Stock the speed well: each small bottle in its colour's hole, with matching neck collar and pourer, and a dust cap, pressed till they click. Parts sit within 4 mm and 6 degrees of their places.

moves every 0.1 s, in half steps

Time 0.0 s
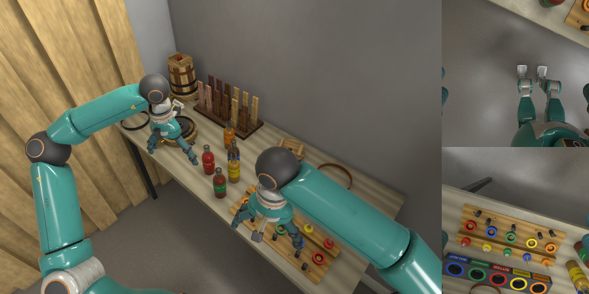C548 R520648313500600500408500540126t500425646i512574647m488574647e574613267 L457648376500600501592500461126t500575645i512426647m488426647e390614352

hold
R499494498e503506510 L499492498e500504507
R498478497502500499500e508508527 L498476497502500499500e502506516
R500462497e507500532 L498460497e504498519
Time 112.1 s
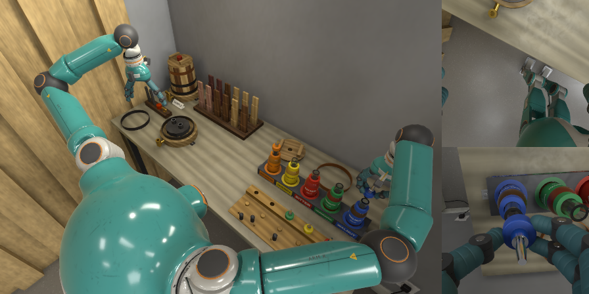C548 R609678357496600503428496569020t500483644i512521646m488519646e573631292 L424644443500600500595500469126t500575645i512426647m488426647e357615424

R509514498t500530484i500473489m500474489
Rt500524488i500478491m500478491
Rt500522489i500480492m500480492
hold
R500502500
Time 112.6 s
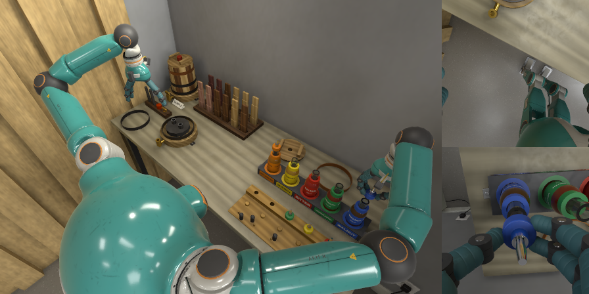C548 R609679357497600503428496569021t500482644i512522646m488519646e573632293 L424644443501600500595500469126t500575645i512426647m488426647e357615424

R500508500
R500516500
R500516500
R500512500
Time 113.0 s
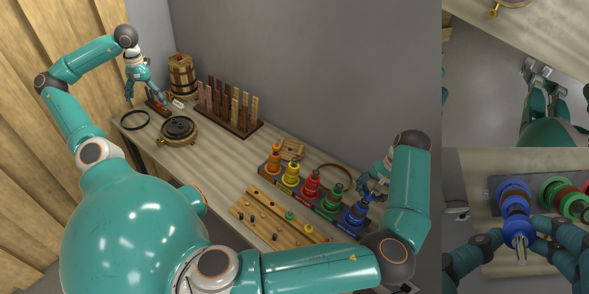C548 R609682357497600502428496569021t500482644i512521646m488519646e573633292 L424644443500600500595500469126t500575645i512426647m488426647e357615424

R500512500
R500514500
R498518501
R498522501
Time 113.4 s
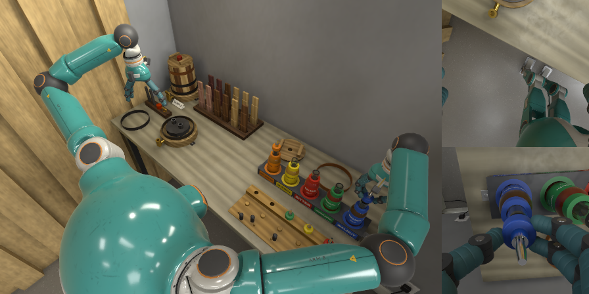C548 R609684357497600503428496569021t500482644i512521646m488519646e573634292 L424644443500600500595500469126t500575645i512426647m488426647e357615424

R500522500
R500520500
R500520500
R500526500t500526488i500477491m500478491
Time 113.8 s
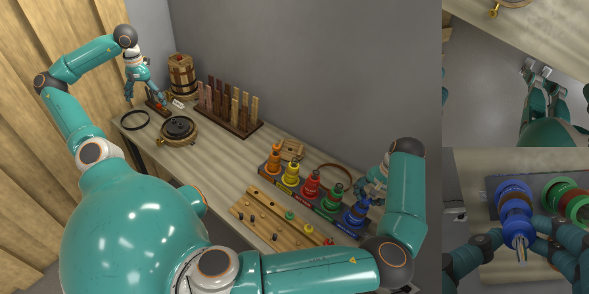C548 R609688357497600503428496569021t500482644i512521646m488519646e573636291 L423644443501600500595499469126t500575645i512426647m488426647e357614424

R500530500t500529485i500474489m500475489e501504502
R500532500t500532481i500473489m500473488
R502534499
R502532499
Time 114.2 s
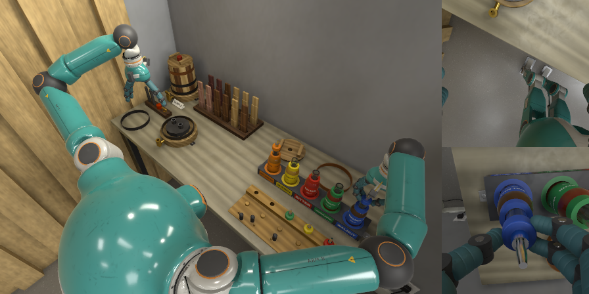C548 R609688357498600504428496569020t500483643i512521645m488519645e573635291 L423644443501600500595500469126t500575645i512426647m488426647e357614424

R500522500496500501500t500532482
R500510500
R500500500
R500492500
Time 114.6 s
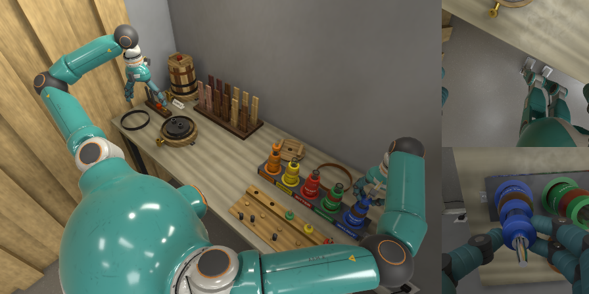C548 R609688357497600502428496569020t500483643i512521645m488519645e573635292 L424644443500600500595500469126t500575645i512426647m488426647e357615424

R500492500
Rt500530484i500474490m500475490
Rm500475489
Rt500532482i500472488m500473488
